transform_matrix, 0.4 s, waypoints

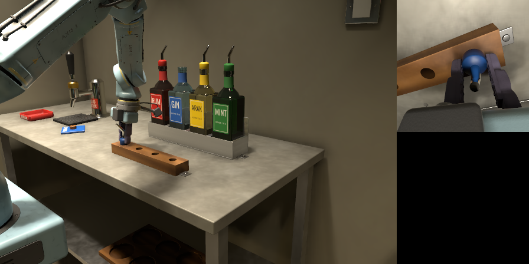R 518 167 48, -14 2 -99, 17 99 0, 27. Base. Camera -39 -625 343, 71 64 -28, 67 -75 -1
matrix: -0.977 0.167 -0.135 0.518 0.165 0.986 0.023 0.167 0.137 0.000 -0.991 0.048; gripper: 0.027
base: 0.000 0.000 0.000

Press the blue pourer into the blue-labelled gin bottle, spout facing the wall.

matrix: -0.972 0.192 -0.135 0.518 0.190 0.981 0.026 0.167 0.138 0.000 -0.990 0.071; gripper: 0.017
